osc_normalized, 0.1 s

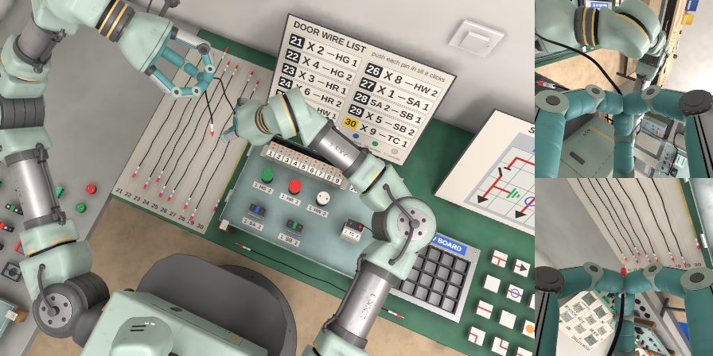R 504 127 270, 1 54 -84, -86 -43 -28, 0, tips 0 -9 132, 6 4 132, -6 5 132. L 466 135 543, 1 -85 -53, 58 -43 69, 0, tips 0 6 133, 6 -4 134, -7 -4 134. Base. Camera 191 -98 1196, 24 11 -96, 41 -91 0

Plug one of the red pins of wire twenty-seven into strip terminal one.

[0.059, -0.077, -0.063, -0.101, 0.008, 0.000, 1.00, 0.000, 0.000, 0.000, 0.000, 0.000, 0.000, 0.000, 0.000, 0.000, 0.051, 0.005, -0.113, 0.000, 0.000, 0.000, 1.00, 0.000, 0.000, 0.000, 0.000, 0.000, 0.000, 0.000, 0.000, 0.000, 0.000, 0.000, 0.000]
